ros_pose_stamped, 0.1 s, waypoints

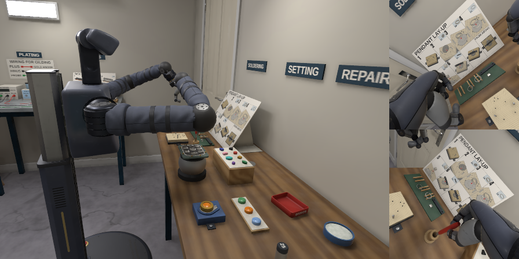R 508 -33 169, 0 0 -100, 97 26 0, 1, tips 15 36 124, 16 59 126, 6 44 66, -10 41 58, -22 41 53. L 529 200 203, 0 0 -100, -96 26 0, 19, tips 17 -23 106, 17 -70 107, 6 -43 74, -10 -40 66, -21 -39 60. Base. Camera 41 -1014 464, 40 86 -31, 91 -41 3
right_pose: {position: {x: 0.5081, y: -0.0328, z: 0.1691}, orientation: {x: -0.610, y: -0.792, z: -0.001, w: 0.002}}
right_gripper: {position: 0.0007}
right_thumb: {thumb_x: 0.0149, thumb_y: 0.0360, thumb_z: 0.1244}
right_index: {index_x: 0.0156, index_y: 0.0593, index_z: 0.1256}
right_middle: {middle_x: 0.0062, middle_y: 0.0439, middle_z: 0.0657}
right_ring: {ring_x: -0.0097, ring_y: 0.0414, ring_z: 0.0583}
right_little: {little_x: -0.0216, little_y: 0.0409, little_z: 0.0530}
left_pose: {position: {x: 0.5292, y: 0.2001, z: 0.2030}, orientation: {x: 0.607, y: -0.795, z: 0.001, w: 0.000}}
left_gripper: {position: 0.0185}
left_thumb: {thumb_x: 0.0169, thumb_y: -0.0233, thumb_z: 0.1063}
left_index: {index_x: 0.0169, index_y: -0.0701, index_z: 0.1072}
left_middle: {middle_x: 0.0062, middle_y: -0.0434, middle_z: 0.0743}
left_ring: {ring_x: -0.0099, ring_y: -0.0405, ring_z: 0.0661}
left_little: {little_x: -0.0215, little_y: -0.0391, little_z: 0.0597}
base: {forward: 0.0000, left: 0.0000, turn_left: 0.000}

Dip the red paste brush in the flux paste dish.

right_pose: {position: {x: 0.5212, y: -0.1202, z: 0.2096}, orientation: {x: -0.648, y: -0.761, z: -0.006, w: -0.008}}
right_gripper: {position: 0.0000}
right_thumb: {thumb_x: 0.0152, thumb_y: 0.0412, thumb_z: 0.1230}
right_index: {index_x: 0.0160, index_y: 0.0542, index_z: 0.1242}
right_middle: {middle_x: 0.0066, middle_y: 0.0438, middle_z: 0.0654}
right_ring: {ring_x: -0.0097, ring_y: 0.0421, ring_z: 0.0589}
right_little: {little_x: -0.0212, little_y: 0.0408, little_z: 0.0524}
left_pose: {position: {x: 0.5291, y: 0.2005, z: 0.2034}, orientation: {x: 0.611, y: -0.791, z: -0.002, w: -0.001}}
left_gripper: {position: 0.0184}
left_thumb: {thumb_x: 0.0167, thumb_y: -0.0239, thumb_z: 0.1062}
left_index: {index_x: 0.0162, index_y: -0.0702, index_z: 0.1072}
left_middle: {middle_x: 0.0062, middle_y: -0.0435, middle_z: 0.0727}
left_ring: {ring_x: -0.0100, ring_y: -0.0405, ring_z: 0.0662}
left_little: {little_x: -0.0210, little_y: -0.0390, little_z: 0.0580}
base: {forward: 0.0003, left: 0.0000, turn_left: 0.000}
